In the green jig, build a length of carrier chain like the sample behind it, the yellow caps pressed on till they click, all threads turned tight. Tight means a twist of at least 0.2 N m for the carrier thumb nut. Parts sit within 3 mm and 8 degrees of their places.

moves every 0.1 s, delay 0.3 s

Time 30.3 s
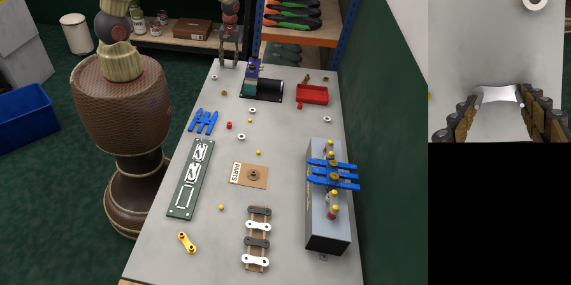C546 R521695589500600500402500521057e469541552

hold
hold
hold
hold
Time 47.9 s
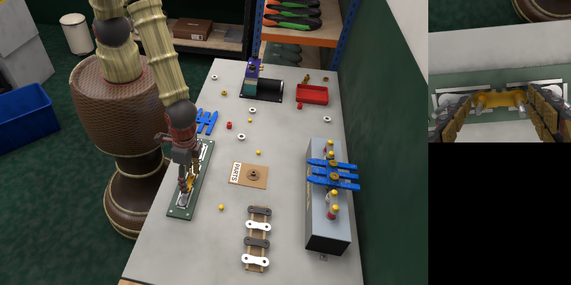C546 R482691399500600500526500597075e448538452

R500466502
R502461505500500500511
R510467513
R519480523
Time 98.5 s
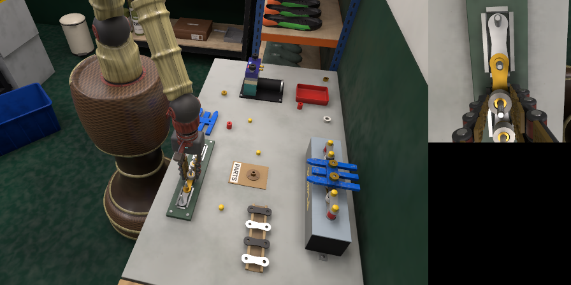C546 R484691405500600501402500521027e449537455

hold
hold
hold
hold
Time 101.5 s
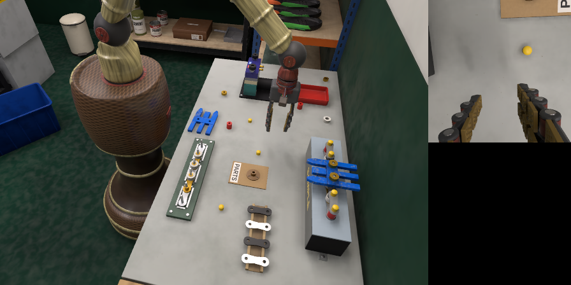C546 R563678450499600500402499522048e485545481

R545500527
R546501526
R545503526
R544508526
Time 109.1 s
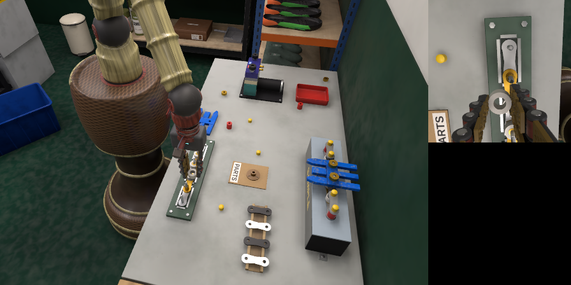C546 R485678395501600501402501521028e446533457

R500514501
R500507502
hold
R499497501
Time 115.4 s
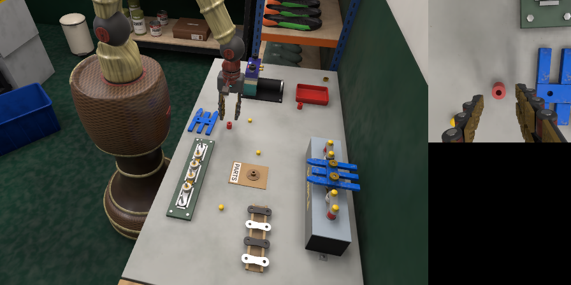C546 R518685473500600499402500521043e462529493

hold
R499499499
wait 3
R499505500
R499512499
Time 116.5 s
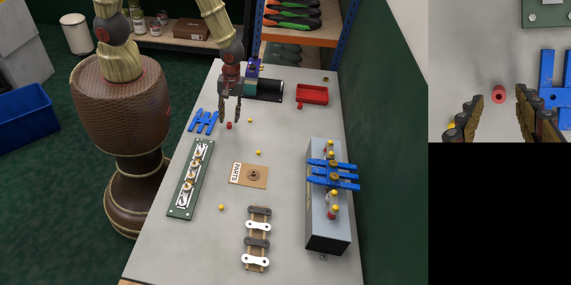C546 R518689472500600500402500521043e464531492

R498504501
R499500500
hold
R499498500500500500460
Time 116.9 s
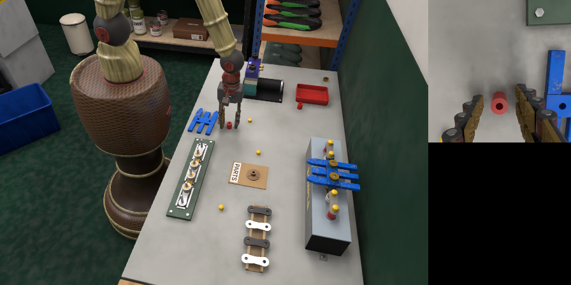C546 R518696472500600500402500521043e469535490

R499499500500500500460
R499499500500500500460
hold
hold
R499498500500500500464
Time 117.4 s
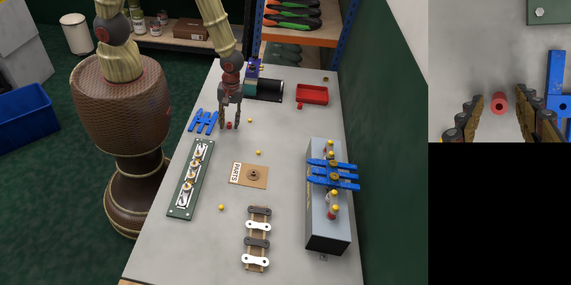C546 R518696472500600500402500521043e469535490

hold
hold
hold
hold
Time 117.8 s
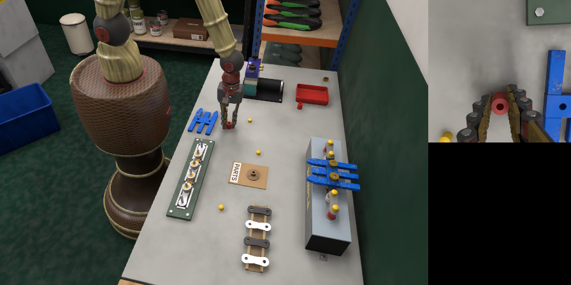C546 R518696472500600500402500521020e469536490

hold
hold
R499490500
R498481499
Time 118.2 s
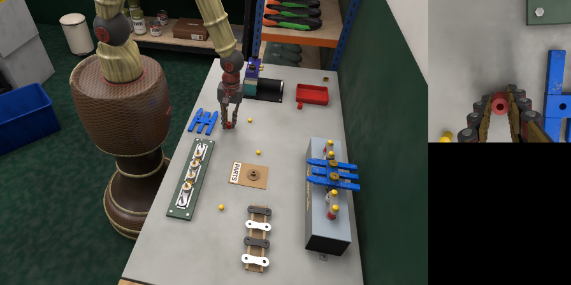C546 R518696472500600500402500521019e469535490

R493471493
R486467486
R478469476
R470475467
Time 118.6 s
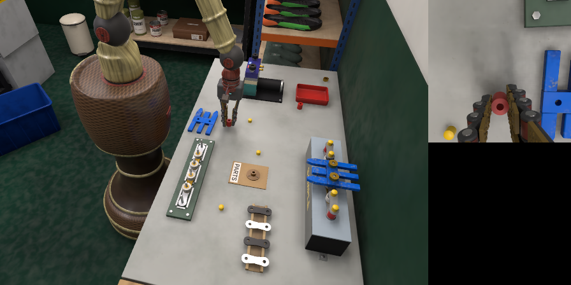C546 R518691472500600500402500521019e467533491

R465481463
R465485462
R467490464
R470494469
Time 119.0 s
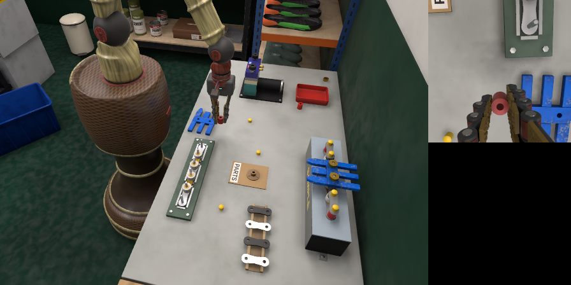C546 R508679461501600500402500521019e455525489

R478497478
R486498486
R494498494
hold
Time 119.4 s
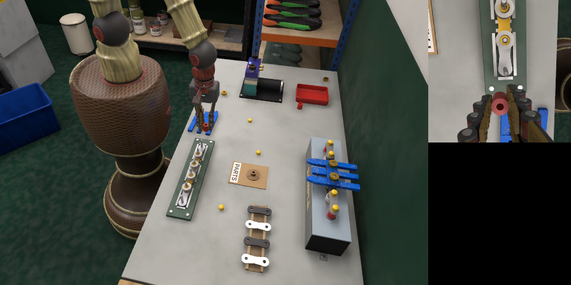C546 R495676447500600501402500521019e446522484

R499498501500500500500
hold
hold
R498502496
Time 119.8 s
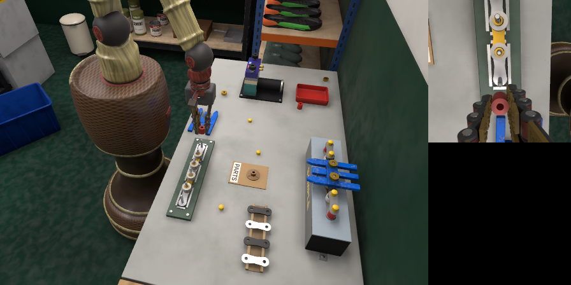C546 R493676444500600500402500521019e444522483

R497505492
R497508492
R498509495
R498510498
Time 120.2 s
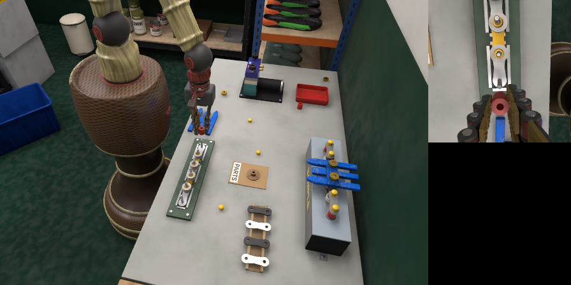C546 R492676443500600500402500521019e444522483

R499509500
R499510501
R499513501
R499517501
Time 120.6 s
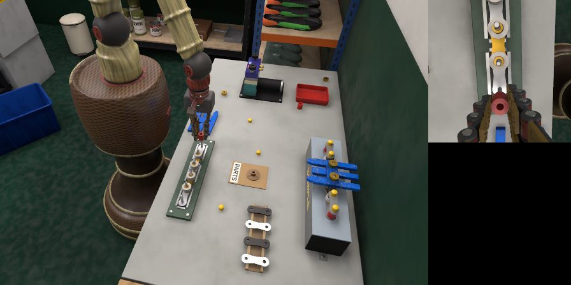C546 R492681441500600500402500521019e447525479

R499518501
R500514500
R499509501
R499503501
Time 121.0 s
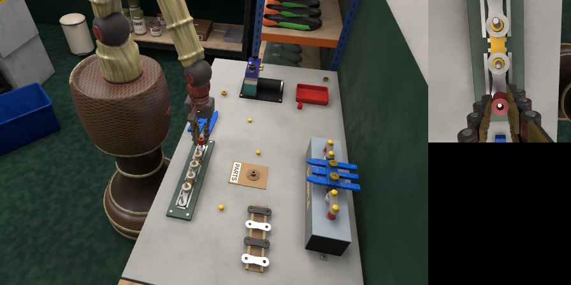C546 R492688441500600500402500521019e450528476

hold
hold
hold
hold
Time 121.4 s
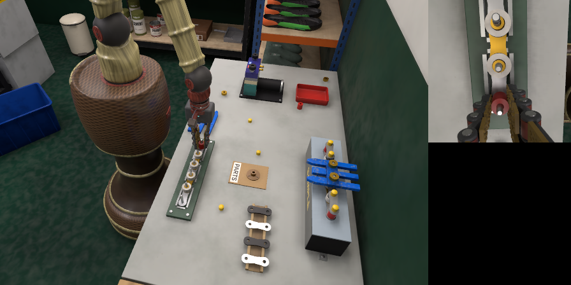C546 R492692441500600500402500521019e453531474

hold
hold
R499498502
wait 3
R499499501500500500513
hold
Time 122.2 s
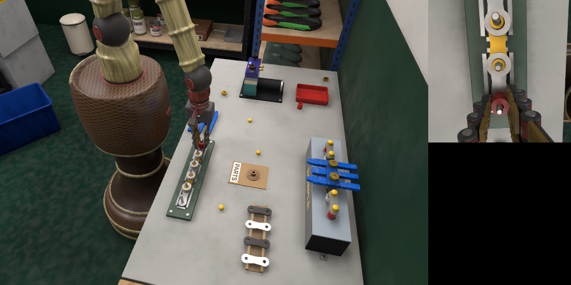C546 R492692441500600500402500521019e453531474

hold
hold
hold
hold
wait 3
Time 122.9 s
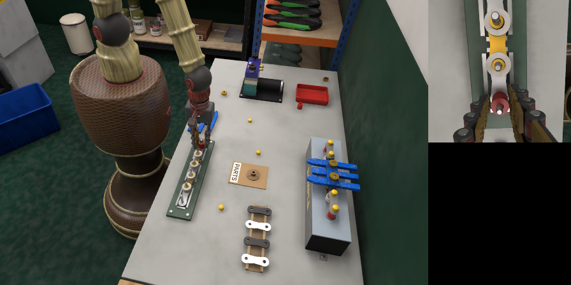C546 R492692441500600500402500521029e453531474

hold
R499490501
R500481501
R501470501
R504465504500500500510
R514472510500499500500
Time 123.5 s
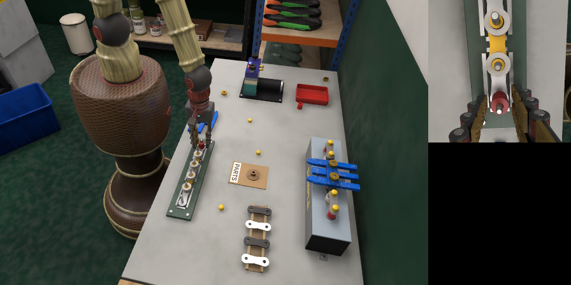C546 R492691441500600500402500521032e452530475

R525486517500498500500
R537497522500497500500
R543501526500497500500
R544502528501497500500
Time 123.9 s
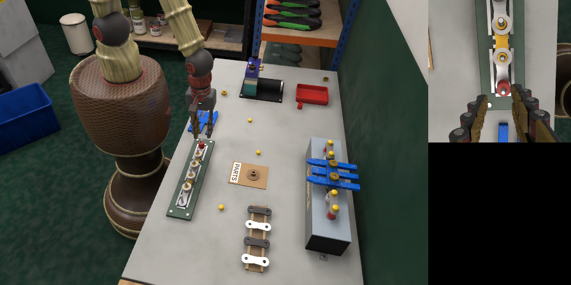C546 R494678443500600500402500521032e447524481

R545500528501497499500
R544499528501496499500
R544499528500496499500
R545499528500497499500
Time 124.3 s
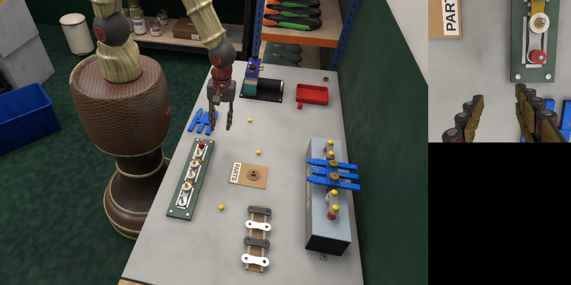C546 R512679453499600500401499517042e456526485

R545499528501497499500
R545498527501497499500
R545498527501497499500
R545498527501497499500
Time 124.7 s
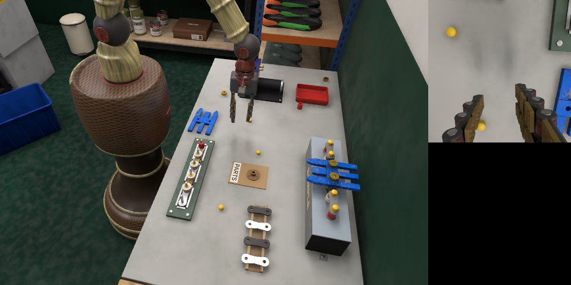C546 R531679465499600499401499512042e467530490

R544499527500496499500
R544499527500496499500
R544498527501497499500
R544499527501497499500
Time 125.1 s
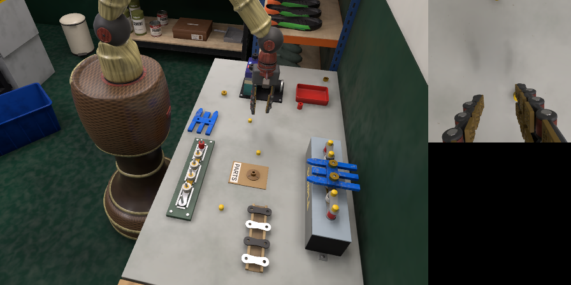C546 R551679477499600500400499507042e478536494

R544501526500497498500
R544505526500497498500
R543508526501497499500
R539510523501497499500
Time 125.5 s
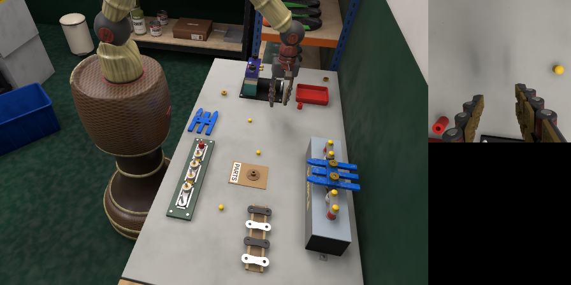C546 R570679489499600500400499502042e489544500

R533510519500497499500
R522508514
R513504508
R505500502501499499500
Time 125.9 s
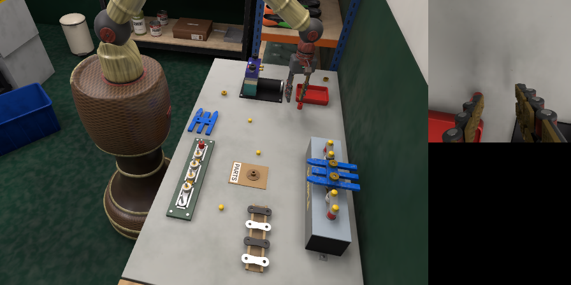C546 R589682500499600500400499498042e500556505

hold
R499498499
hold
hold
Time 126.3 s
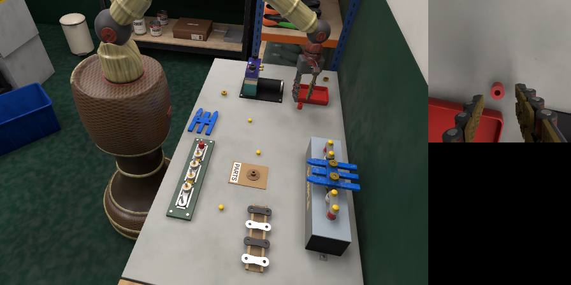C546 R596685504499600500400499495042e505562507

hold
R498498498
hold
hold
hold
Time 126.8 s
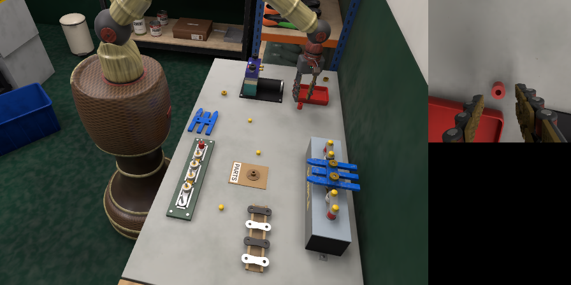C546 R596685504500600500400500495042e505562507

R500505499
R501512499
R500519499
R500521499
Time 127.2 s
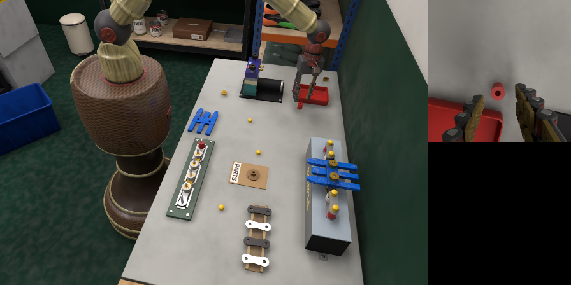C546 R596685504500600500400500495042e505562507

R499518499
R499510499
hold
hold
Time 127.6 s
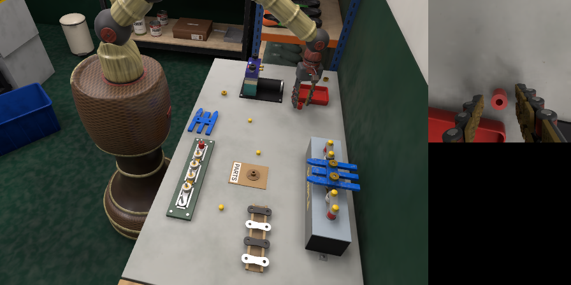C546 R597694504499600500400499495042e508567507

R499498499
R499499499500500500460
R499499499500500500460
R499498500500500499460
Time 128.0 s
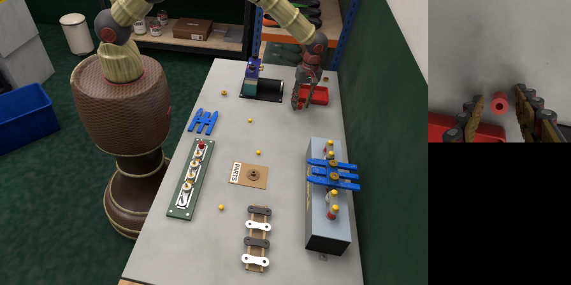C546 R597696504500600500400500495042e508569507

hold
R498497500500500500460
R498498499
hold
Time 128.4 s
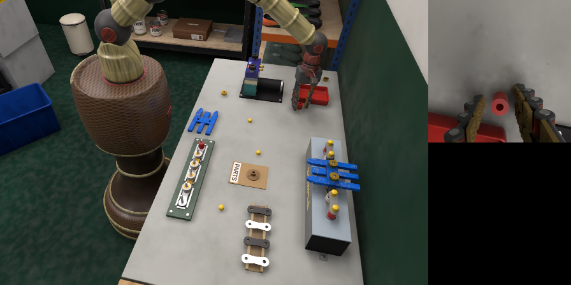C546 R597696504500600500400500495036e508569507

hold
hold
hold
hold
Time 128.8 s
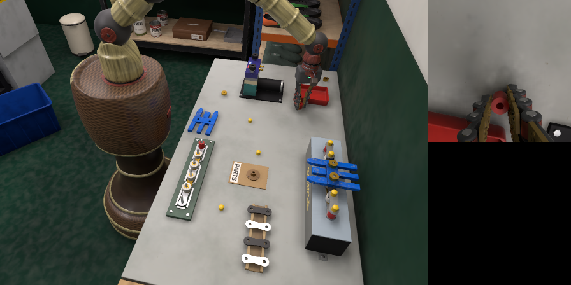C546 R597696504500600500400500495020e508569507

hold
R499490499
R498480499
R495467496
R489462490500501500500
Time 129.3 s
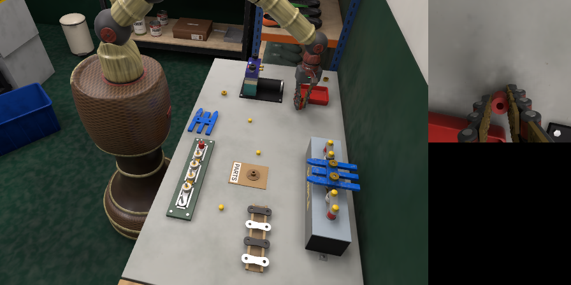C546 R597696504500600500400500495019e508569507

R479466479500502500500
R469475469500502501500
R463483463500502501500
R462487461500503501500
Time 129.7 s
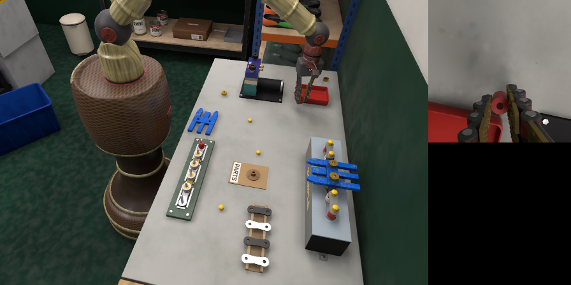C546 R595685502501600500400501496019e504560506

R461492461
R461495461500502500500
R460498460500503500500
R460498460
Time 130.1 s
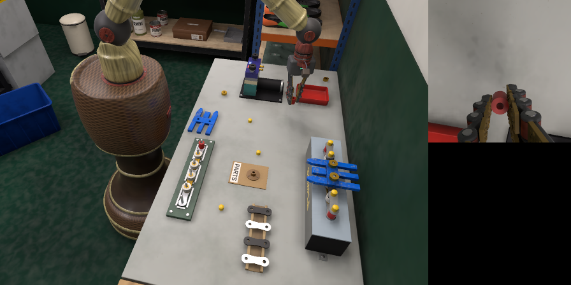C546 R581677488500600500400500499019e494548499

R460498460499502501500
R461498460499503501500
R460499460500503501500
R460498460500502501500
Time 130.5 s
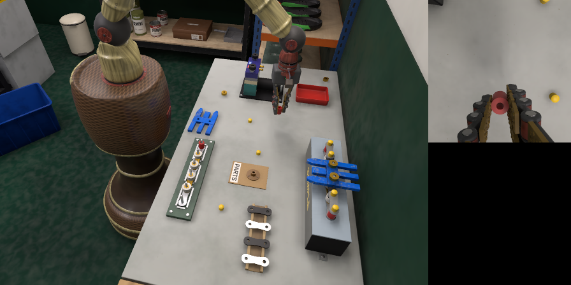C546 R564676471501600501400501502019e484541491

R461498461499502501500
R461498461499503501500
R460498461
R460498461499502500500
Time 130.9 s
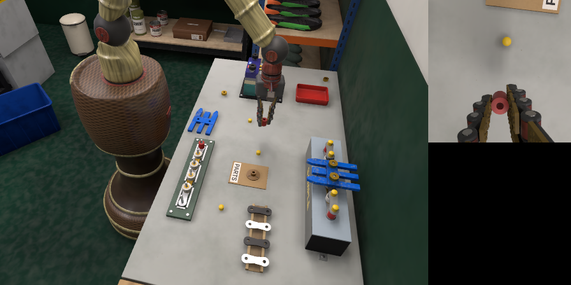C546 R548676454500600501400500506019e475536483

R461498461499503500500
R460498461
R461498461499502501500
R461498462499503501500
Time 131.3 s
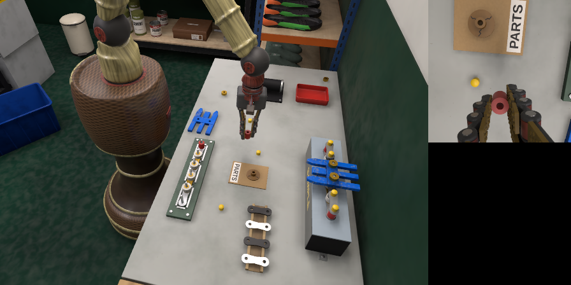C546 R531676437501600500400501510019e466533476

R461498462499503501500
R460498462499502501500
R460498462500502500500
R461497461500503500500
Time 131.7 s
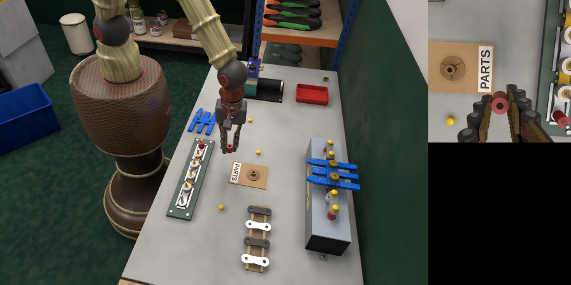C546 R515676420500600500401500514019e458532468

R461497461499503501500
R461498462499502501500
R464499465499502501500
R468498468499502501500
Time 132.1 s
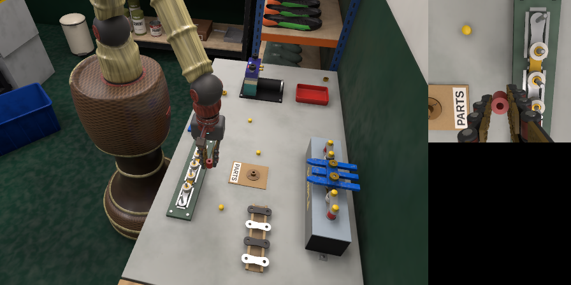C546 R498676403501600501402501517019e450532460

R477498478
R486498487499501500500
R494497495
R498497499
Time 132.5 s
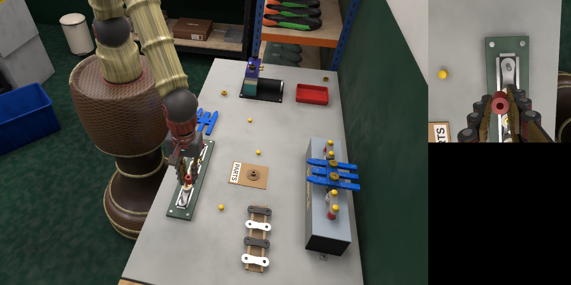C546 R483676387500600501402500521019e444534453

hold
hold
hold
hold
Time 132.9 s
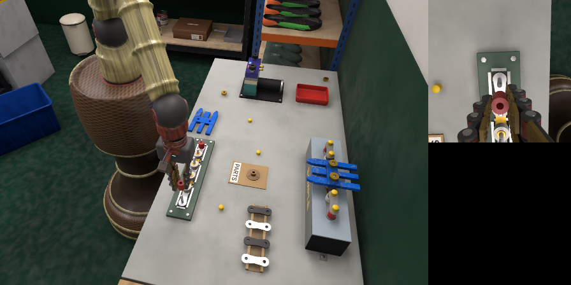C546 R479675383500600500402500521019e442534451

R499498502
R499498503
hold
hold
hold
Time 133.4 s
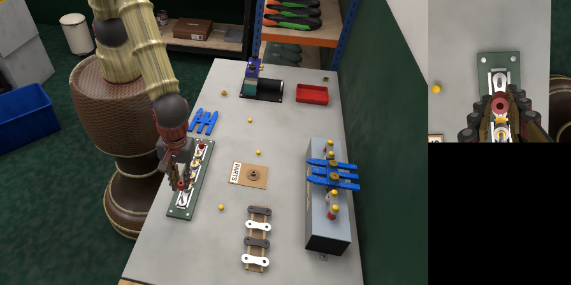C546 R479675383500600500402500521019e442534451

R499501497
R498505493
R497508493
R498509495
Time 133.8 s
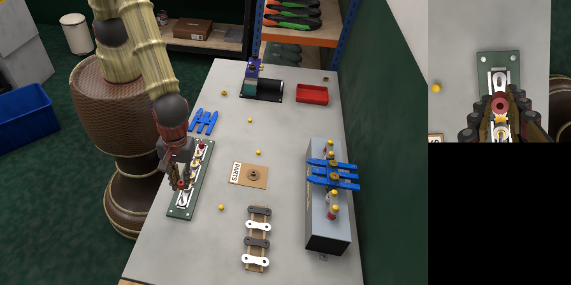C546 R479676383500600500402500521019e442534451

R499508499
R499508501
R499511502
R499514501
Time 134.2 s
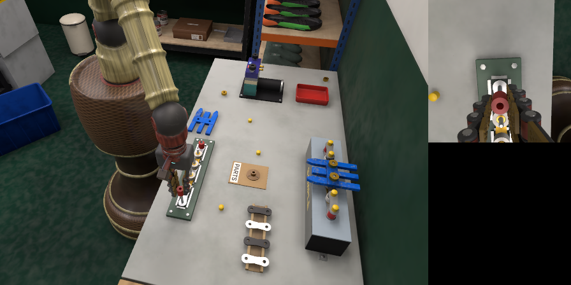C546 R478680380500600500402500521019e443537448

R499517501
R500517501
R499514501
R499508501
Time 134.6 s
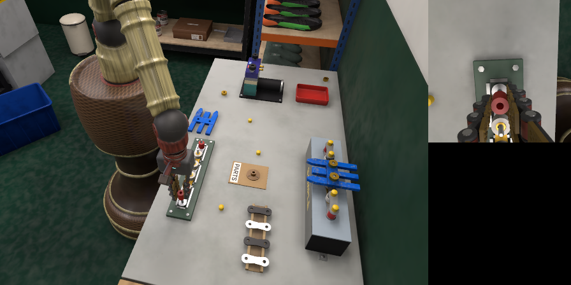C546 R478686380500600500402500521019e444540446

R499502501
hold
hold
R500498501500500500513
